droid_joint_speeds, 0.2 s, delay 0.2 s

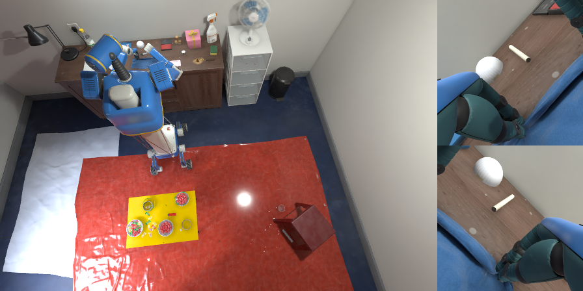R joints 39 19 -33 81 12 -75 44, 668 -85 370, 0 0 -100, 100 -5 1, 0, tips 14 44 125, 22 50 125, 2 50 126. L joints 37 12 -20 76 14 -69 17, 686 80 369, 1 0 -100, -98 20 -1, 0, tips 16 -40 126, 22 -50 126, 5 -48 126. Torso joints 608. Base. Camera -882 -444 1821, 34 -6 -94, -17 -99 0

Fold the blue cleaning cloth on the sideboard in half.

[-0.01, 0.00, 0.00, 0.01, 0.00, 0.00, 0.00, 0.99, 0.000, 0.000, 0.000, 0.000, 0.000, 0.000, 0.000, 0.000, 0.000, 0.08, 0.05, -0.03, 0.00, 0.07, -0.05, 0.04, 0.52, -0.012, 0.276, 0.058, 0.010, -0.246, 0.036, 0.002, -0.180, 0.023, 0.004, 0.000, 0.000, 0.00]
